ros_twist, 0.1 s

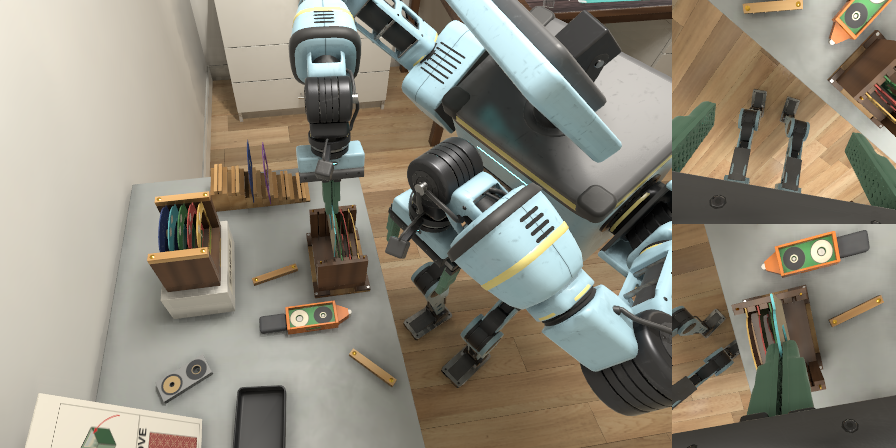R 467 -157 235, 12 21 -97, 89 -46 0, 1. L 429 31 259, 0 0 -100, 0 -100 0, 110. Base. Camera 760 246 860, -36 -47 -81, -81 59 1

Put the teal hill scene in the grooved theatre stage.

right_twist: {linear: {x: 0.000, y: -0.001, z: -0.020}, angular: {x: 0.00, y: 0.00, z: 0.00}}
right_gripper: {position: 0.000}
left_twist: {linear: {x: 0.000, y: 0.000, z: 0.000}, angular: {x: 0.00, y: 0.00, z: 0.00}}
left_gripper: {position: 0.110}
cmd_vel: {linear: {x: 0.000, y: 0.000}, angular: {z: 0.00}}
